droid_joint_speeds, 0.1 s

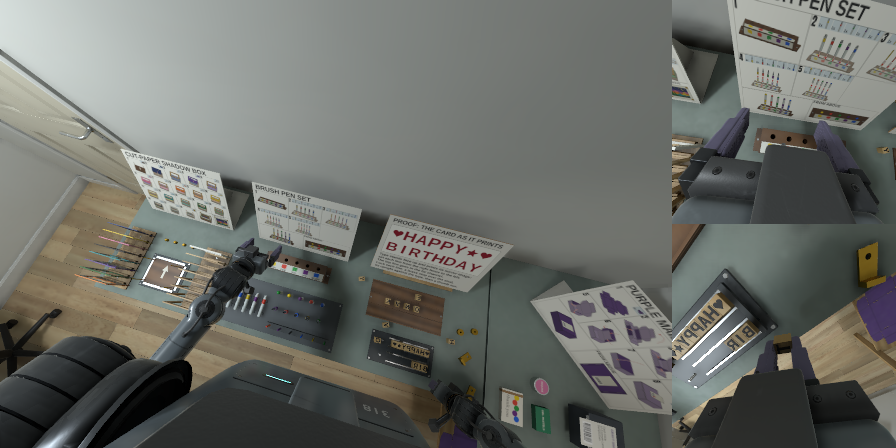R joints -44 63 -37 99 -6 -28 100, 9 -412 64, 0 0 -100, -48 -88 0, 23. L joints -46 22 -1 123 1 -35 21, 312 300 229, 67 0 -74, 0 -100 0, 94. Torso joints 781. Base. Camera 210 14 1006, 30 8 -95, 26 -97 0

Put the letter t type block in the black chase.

[0.06, -0.24, 0.22, 0.33, -0.24, -0.57, 1.49, 0.85, 0.00, 0.00, 0.00, 0.04, 0.00, -0.03, 0.01, 0.00, -0.013, 0.000, 0.000, 0.00]
